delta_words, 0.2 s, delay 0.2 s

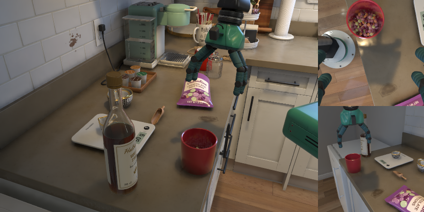R 146 298 647, -17 96 -21, -83 -3 56, 116, tips 18 -66 146, 18 66 147, -18 66 147, -18 -66 147. Camera 1419, 0 49 87, 100 0 0

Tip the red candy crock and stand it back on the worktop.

R left 23 down 37 near 65 tipaway 5 ccw 24 tipright 3 close 1i500500500m500500500r500500500
